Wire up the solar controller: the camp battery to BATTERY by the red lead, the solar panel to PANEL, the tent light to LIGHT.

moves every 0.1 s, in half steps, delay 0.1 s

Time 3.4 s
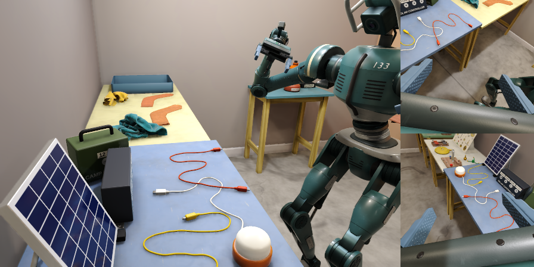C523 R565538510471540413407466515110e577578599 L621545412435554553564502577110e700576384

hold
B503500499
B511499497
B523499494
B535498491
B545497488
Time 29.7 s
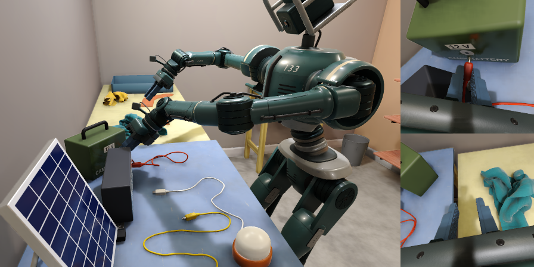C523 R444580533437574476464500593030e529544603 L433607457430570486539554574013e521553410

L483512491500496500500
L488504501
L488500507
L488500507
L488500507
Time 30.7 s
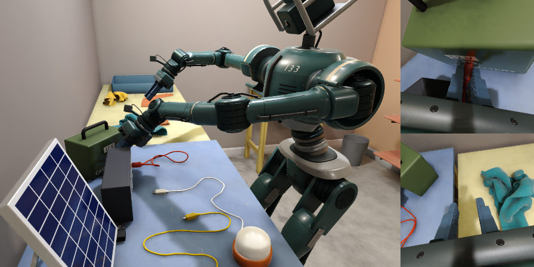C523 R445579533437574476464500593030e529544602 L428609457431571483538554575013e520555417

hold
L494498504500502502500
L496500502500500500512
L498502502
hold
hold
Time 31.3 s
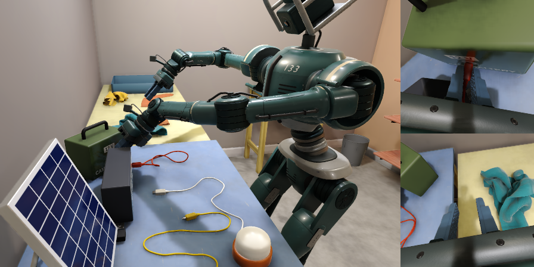C523 R444580533437574476464500593030e529544603 L428609457432571483538554575013e520555417

hold
hold
L504496500
L520480503
L539462510
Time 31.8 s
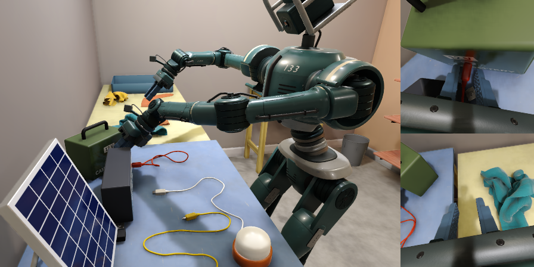C523 R444580533438574476464500593030e529544603 L429608457431571483538554575025e520554416

L559446518
R502500496 L572440523502498500500
R510506473 L575448515510490501500
R521512447500502500500 L572462497518480501500
R529520420500506500500 L572476465524476500500
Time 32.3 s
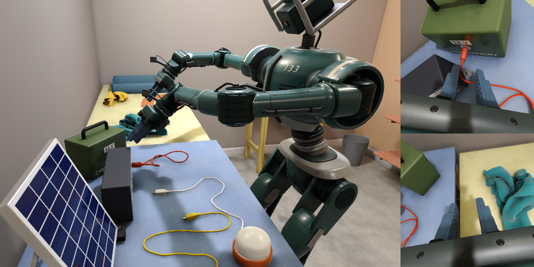C523 R446581528437574476465500594030e526545601 L447594461432571484532549581025e521547406

R536524403500506500500 L570484435526474500500
R539526395500506500500 L569488413524476500500
R539524395500508500500 L564488408520478501500
R539524395500510500500e412534416 L562490406518480501500
R541524393500510500500 L562492406518480501500
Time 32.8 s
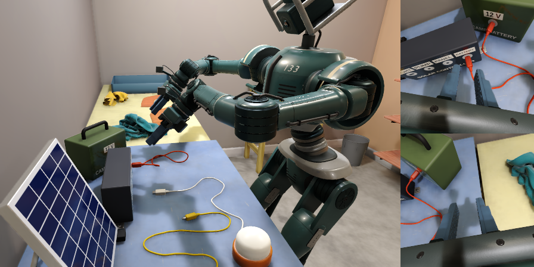C523 R456587502436574481471500596030e506554586 L464590441434573485514533593025e531548381

R541522393500510502500 L562494404520478501500
R541524395500510500500 L562492406520478501500
R541524395500510500500 L562492406518480499500
R541524395500512500500e451516371 L562492408516482499500e589496424
R541526395498512502500e457486368 L560494408516482501500e600494433
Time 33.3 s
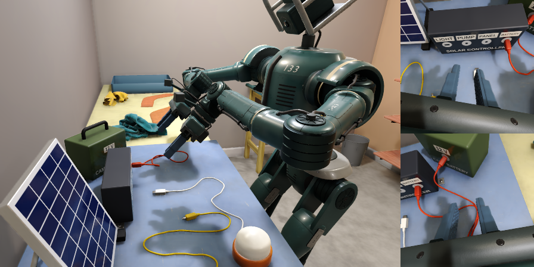C523 R467593475433574487481500598030e489563555 L480588416436575485497517599025e552549360

R539524393498512502500e465466364 L562494408516480501500e610496441
R537526395500512502500e479460363 L562494408516482501500e615496448
R539526395500512502500e493456360 L560492410516484501500
R541524397498512502500e507456363 L560492410514484499500
R541524395498512502500e521454364 L558492410510486499500
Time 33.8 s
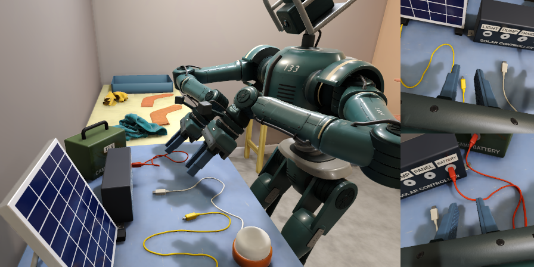C523 R477600447430571495492500600030e484552518 L496586392437576486481503598025e583547347

R536524401498510502500e532466378 L553492418506492500500
R528528410500506500500 L549492427
R506536437 L538494441
R486542465 L527496458
R483530487498500500500 L515498477
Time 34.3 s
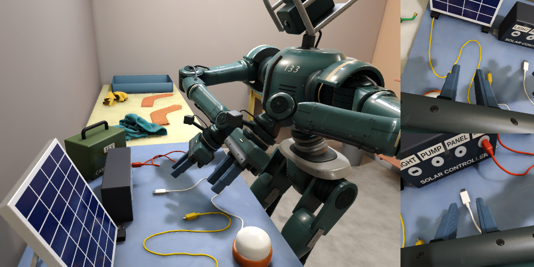C523 R480608428429571499498499600030e492551497 L508584375437576485477500597025e607545346

hold
hold
hold
R486520499500490500500
R472538498500482500500
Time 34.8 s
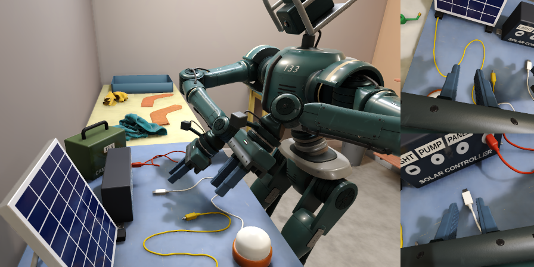C523 R479611427429571497495500600030e491553497 L509584374437577485477500597025e609545346

R466548500500482500500
R466546498500484500500
R472538498
R482526497
R492512499
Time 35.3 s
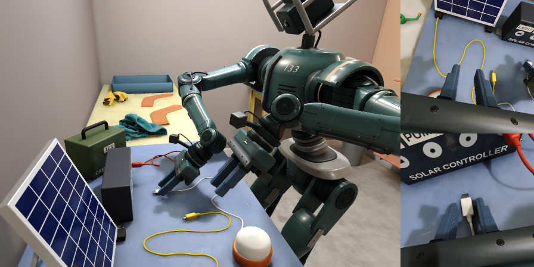C523 R471621427430571489485500599030e490557501 L509584374437577485477500597025e609545346

hold
hold
R500504500
R500508500
R500500500
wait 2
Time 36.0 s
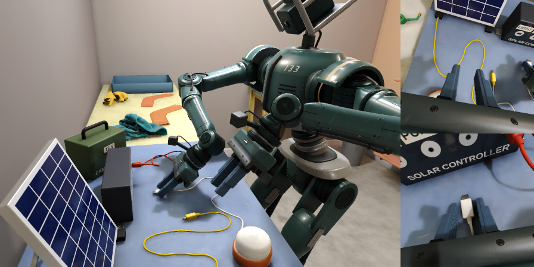C523 R471622427430571489485500599030e490557501 L509584374437577485477500597025e608545346

hold
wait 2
R500498500
R500496500500500500470
hold
hold
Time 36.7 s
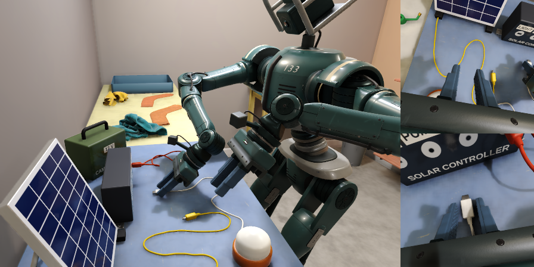C523 R471621427430571489485500599021e490557501 L509584374437577485477500597025e608545346

hold
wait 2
R500496500
R502476504
R505456512498498500500
R514454527494494498500
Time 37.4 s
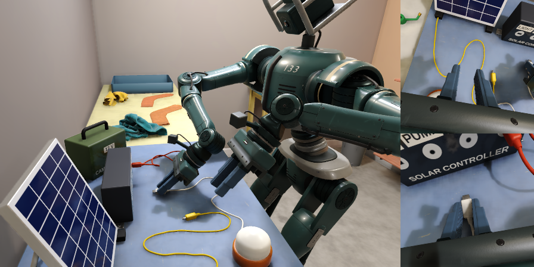C523 R471618428430571489485500599017e489554503 L509584374437577485477500597025e608545346

R521464541488486495500
R523478545481480491500
R523488543479476489500
R522492537477476489500
R522492533477474489500
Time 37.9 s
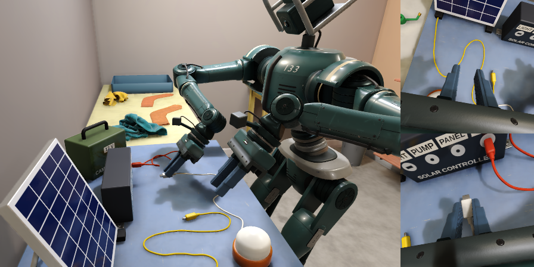C523 R477611438438572469470515594017e483551525 L509584374437577485477500597025e609545346

R522494531477474489500e498500596
R522496535477474489500e505500600
R525498538475474490500e513504603
R529500542477474489500
R531498550477474489500
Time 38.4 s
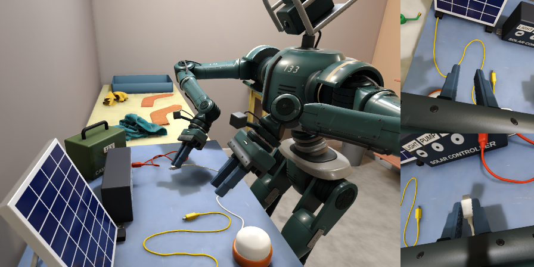C523 R483610447456567441452538579017e486552551 L509584374437577485477500597025e609545346

R534498556477476489500
R532498560481480491500e555528611
R532498558486484493500e561530598
R525498552e553520575
R519500541e539512550
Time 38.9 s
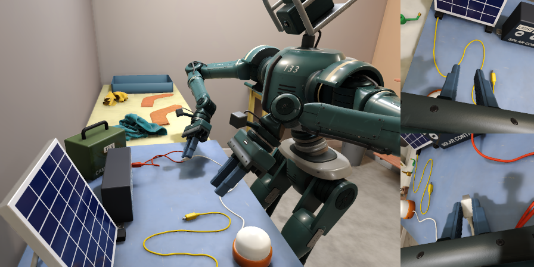C523 R492609461473559424443554562017e499558577 L509583374437577485477500597025e609545346

R509502521
R503500508
hold
hold
L493516520500498500500
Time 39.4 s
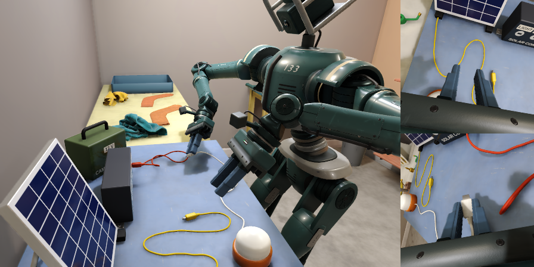C523 R494609466473559424443554562017e502558580 L509584374437577485477500597025e609545346

L487534543500494500500
L482552567500490500500
L481560577500488500500
L477564580500488502500
R500500500500498500500 L479562576500488502500
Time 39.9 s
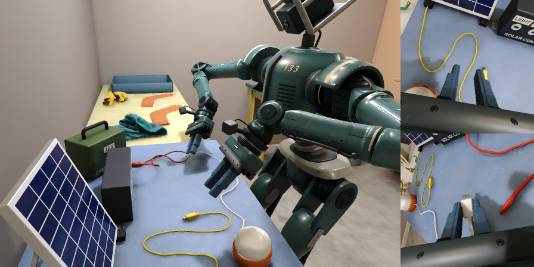C523 R494609466473559424443554562017e502558580 L505595388439577481470500595025e588552346

L497550570
L516540563502494500500e439532520
L509540542e461526515
L491540517e477520512
L488528501
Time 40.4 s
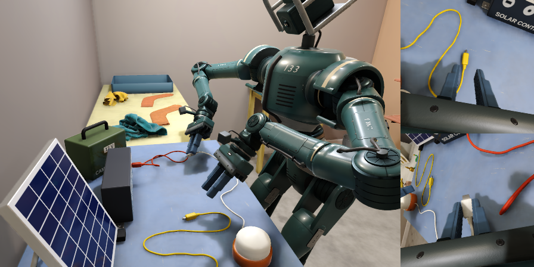C523 R494609466474559423443554561017e502558580 L504608403440577477464500593025e573561351

hold
hold
hold
L485516491500496500500
L471534482500490500500
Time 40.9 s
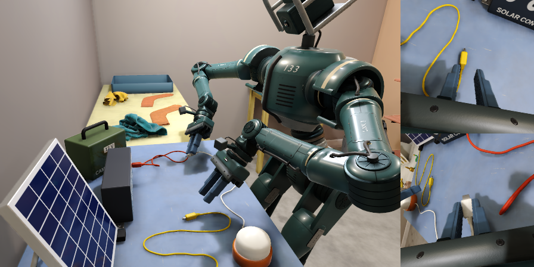C523 R494609466474559423443554561017e502558580 L502611402440577477463500593025e573562351

L465544478500490500500
L467544480500492500500
L475536486
L483526491
L490512497
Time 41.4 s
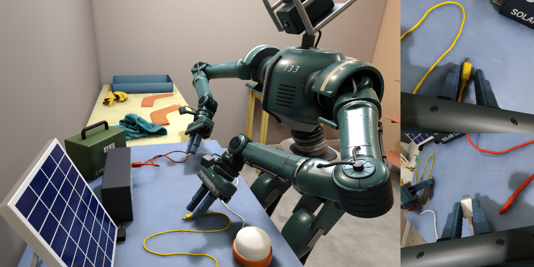C523 R494609466474559424443554561017e502558580 L495621398442577473458500591025e570566353

hold
L500500500
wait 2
L500504500
L500510500
L500510500
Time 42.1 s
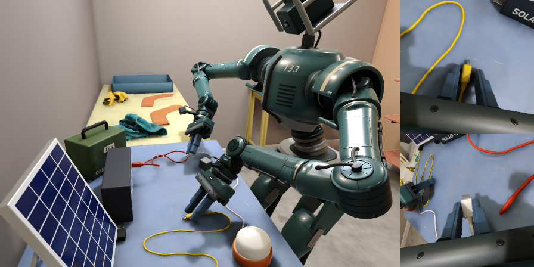C523 R494609466474559423443554561017e502558580 L494622398442577473458500591025e570566354

L500500500
hold
hold
hold
hold
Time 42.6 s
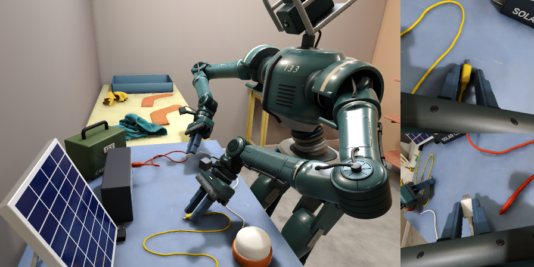C523 R494609466474559423443554561017e502558580 L494622398442577473458500591025e570566354

hold
L498498500
L498496498500500500475
hold
hold
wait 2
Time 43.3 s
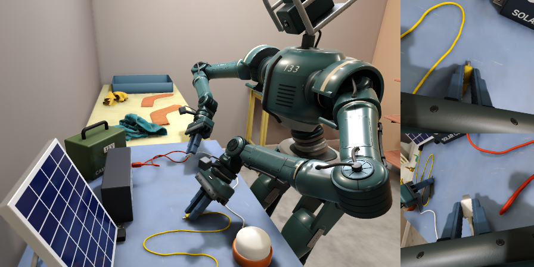C523 R494609466474559423443554561017e502558580 L494622397442577473458500591013e570566353

hold
L498496502
L494476504
L487456513
L466454532498504500500
L445466554498508500500
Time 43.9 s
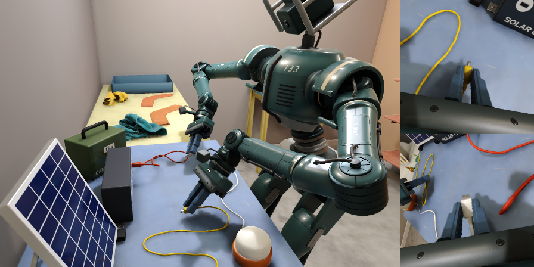C523 R494609466474559424443554561017e502558580 L491615401442577474459500591013e566564355

L428476569498514502500e423498541
L423478575500520502500e425494545
L419482577500522502500e427494551
L419486577500518502500e430498557
L427490573500512502500e436498558
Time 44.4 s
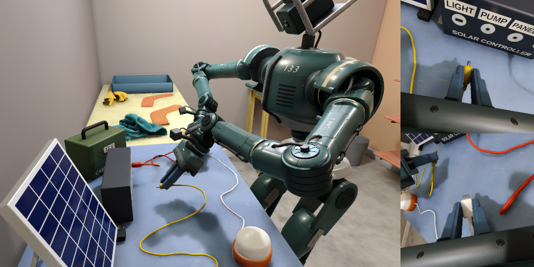C523 R494609466474559424443554561017e502558580 L470610420438576482473500596013e546564368

L436490564500508502500
L449490549
L464494536
L481496519
L492498507
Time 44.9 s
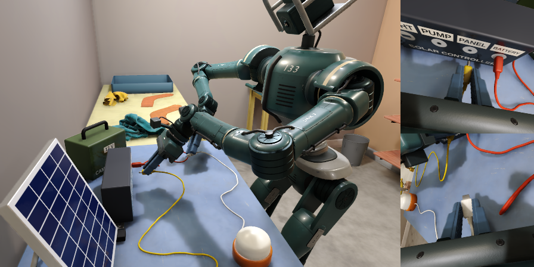C523 R494609466474559423443554561017e502558580 L459608432437576485477500597013e536563379

hold
hold
L498502494
L493504490
L485504489
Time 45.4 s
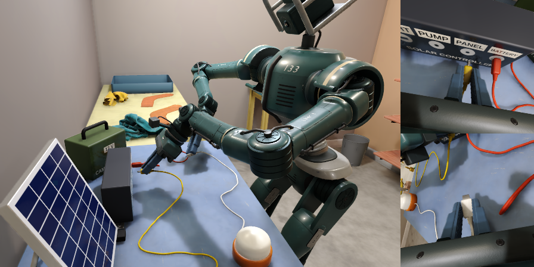C523 R494609466474559423443554561017e502558580 L458608431436576485477500597013e536564379

L477502491
L478500493
L482500497
L484500497
L482498497
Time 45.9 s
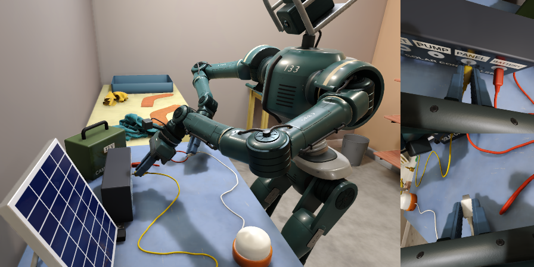C523 R494608466474559424443554561017e502558580 L453609429437576485476500597013e535563380

L482500497
L482500497
L484500499
hold
hold
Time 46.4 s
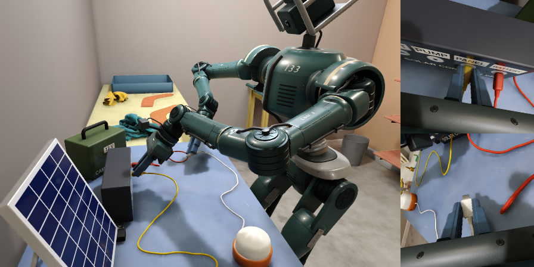C523 R494608466474559423443554561017e502558580 L452609429438577485476500597013e534563381

L492500501500500502500
L496500502500500500512
L498500502
hold
hold
L504498500
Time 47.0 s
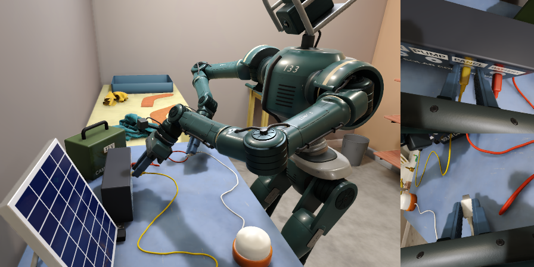C523 R494609466474559424443554561017e502558580 L452609429438577485476500597025e534563381

L518482499
L536460496
L553444479
L564440460500502500500
L568444437500504500500
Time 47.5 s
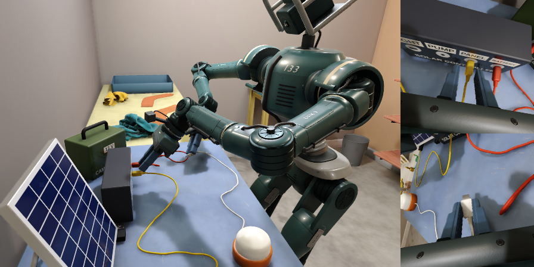C523 R494609466474559423443554561017e502558580 L460600426438577485477500597025e539559373

L567454427500506500500e573468423
L567458423500506502500
L567458423498508502500
L569460423498508500500
L567460421500508500500
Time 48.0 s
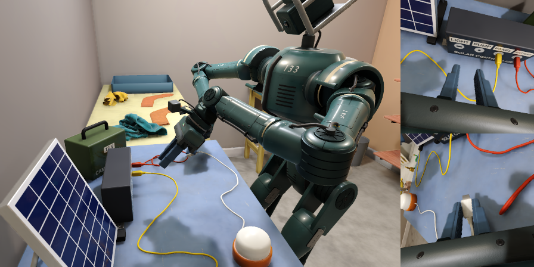C523 R494609466474559423443554561017e502558580 L478587408435575488483500598025e562552354

L567460421500508502500
L565462422500508502500
L560466430
L552470438500502500500
L543476451
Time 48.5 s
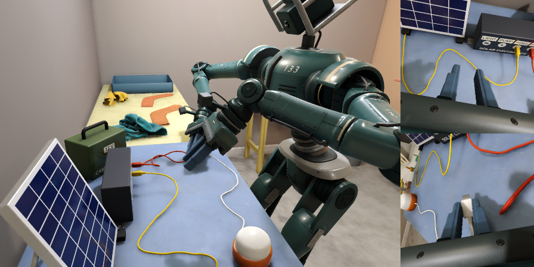C523 R494609466474559423443554561017e502558580 L495577388433574492488500599025e591547346

R498498496 L532482464
R490492477504504502500 L517490479
R479484451508508503500
R467476428514514507500
R458472415519520511500e434492372
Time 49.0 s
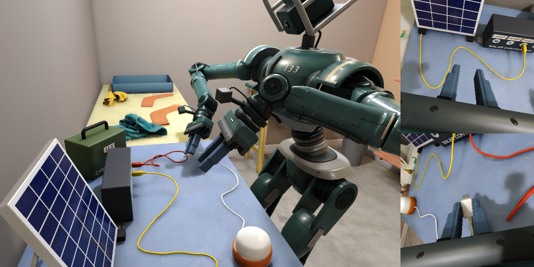C523 R491607459470561427444551566017e494559569 L500574382433574492489500599025e598546345

R458476415523524513500e441484360
R461480418525526514500e454480355
R463490424525526514500e471480358
R465496430525526514500
R466504432525526514500
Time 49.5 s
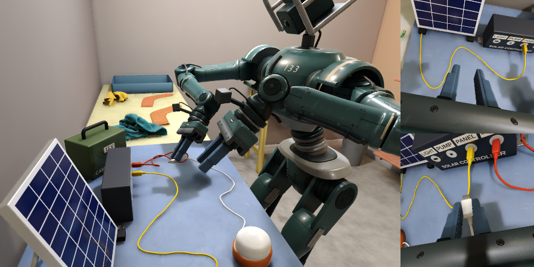C523 R480602438448570450456528585017e483554532 L500574382433574492489500599025e598546345

R465508428527526514500
R463514420527524512500
R462516416523522511500
R465516418517516509500
R469518426510510505500
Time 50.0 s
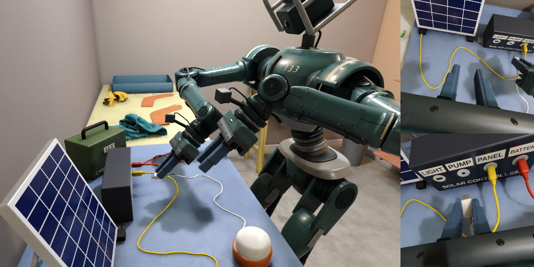C523 R470605418432571480474503597017e491554498 L500574381433574492488500599025e598545345

R474516438
R481512453
R488506475
R495502490
hold
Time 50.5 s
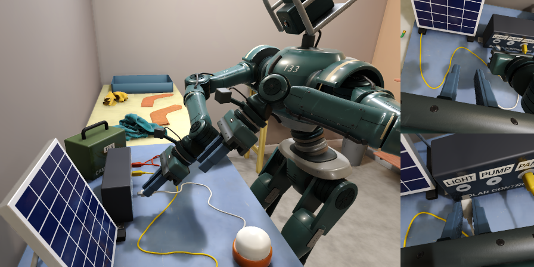C523 R465608405431570484477500597017e497556488 L500574382433574492489500599025e598545345

hold
R490502497
R480502495
R478500495
R484500495
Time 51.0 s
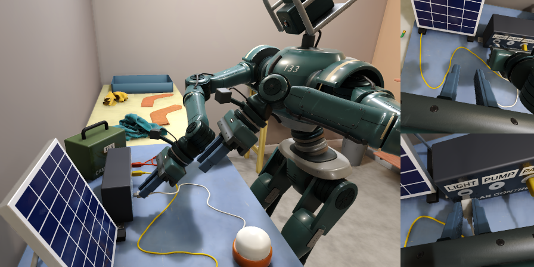C523 R462608404431570484477500597017e498556487 L500574382433574492489500599025e598546345

R486500497
R484500497
R482500495
R480500495
hold
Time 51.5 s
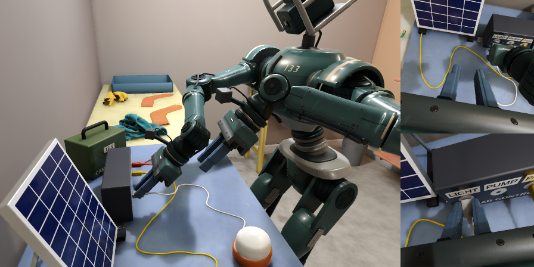C523 R459608404431571484477500597017e498556486 L500574382433574492489500599025e598545345

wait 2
R492500499500500502500
R496502500500500500512
R498502500
R498502500500500500500
hold
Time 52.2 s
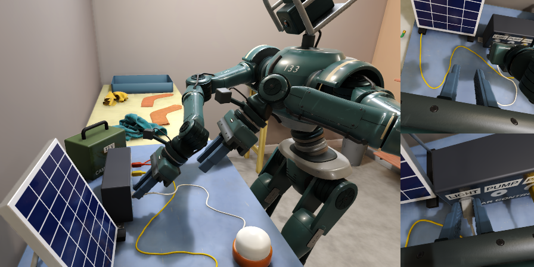C523 R459608404432572485478499597029e498556486 L500574381433574492489500599025e598546345

R504496500
R516480503
R529462510
R531448520
R528444532
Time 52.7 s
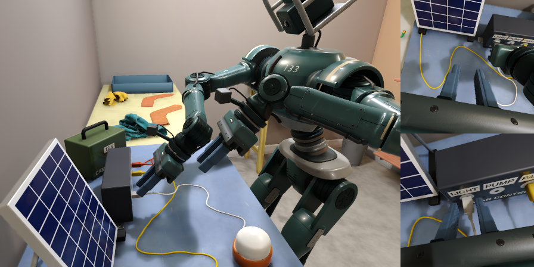C523 R463603405432571485477499597029e496552489 L500574382433574492489500599025e598545345

R524452557500502500500
R523466579500504500540
R522474595500504500540
R524478599500502500538e465482582
R522476599500502500500e471476580
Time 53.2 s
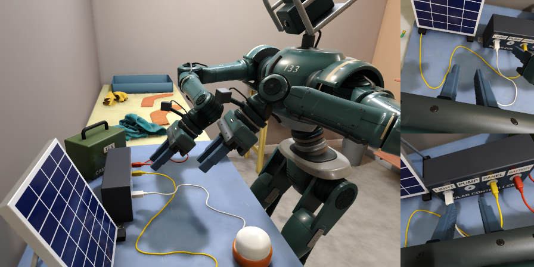C523 R470592423431571485479500598046e487547506 L500574382433574492489500599025e598545345

R520478597500504500500e477482578
R518480589
R517484577
R514488561
R509490546
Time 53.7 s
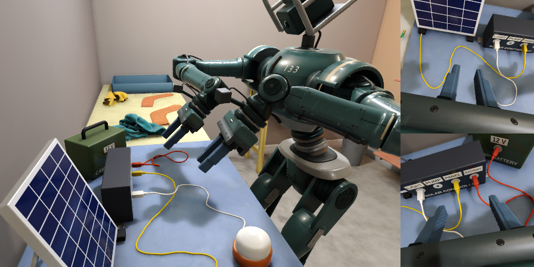C523 R475587446431571486480500598070e483543524 L500574382433574492489500599025e598546345

R504494526
hold
hold
hold
hold
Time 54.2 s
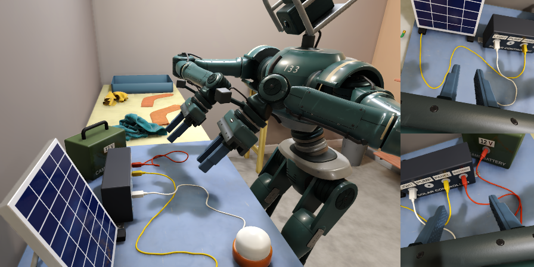C523 R476586450431571486481500598070e483543527 L500574382433574492489500599025e598546345

hold
hold
hold
hold
hold
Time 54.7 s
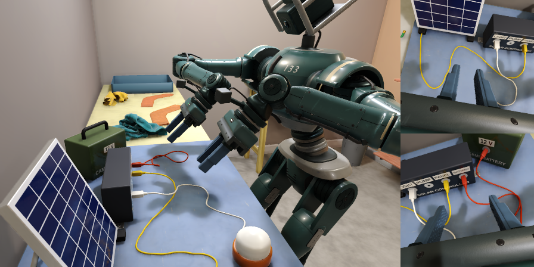C523 R476586450431571486481500598070e483543527 L500574382433574492489500599025e598546345

hold
hold
hold
hold
hold
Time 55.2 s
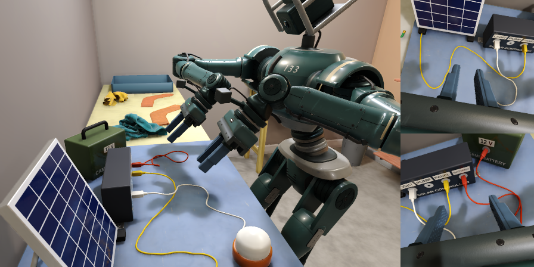C523 R476586450431571486481500598070e483543527 L500574382433574492489500599025e598546345

done
